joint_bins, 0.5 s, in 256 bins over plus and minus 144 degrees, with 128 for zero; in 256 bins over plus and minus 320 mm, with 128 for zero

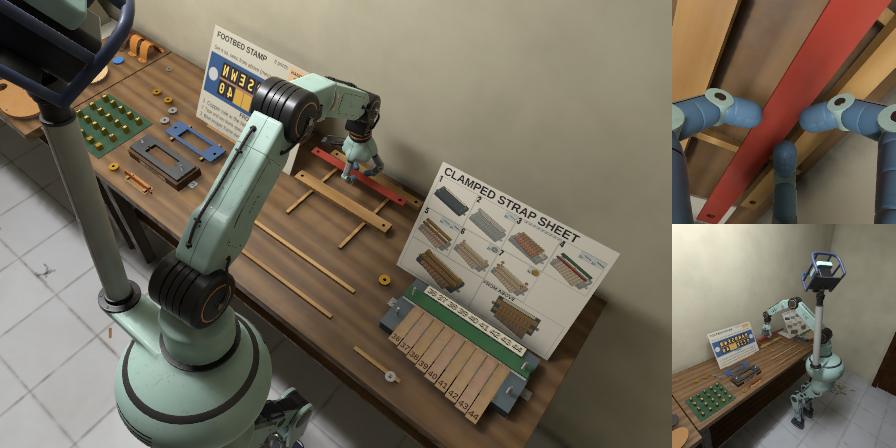R joints -6 43 78 -2 50 7, 579 65 880, 1 0 -100, 100 0 1, 28, tips 0 -25 133, 17 11 132, -17 11 131. Torso joints 268. Base. Camera -245 -525 1954, 48 39 -79, 63 -77 0

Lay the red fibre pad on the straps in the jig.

130 114 148 128 122 126 23 128 128 128 128 128 128 128 128 128 128 128 128 128
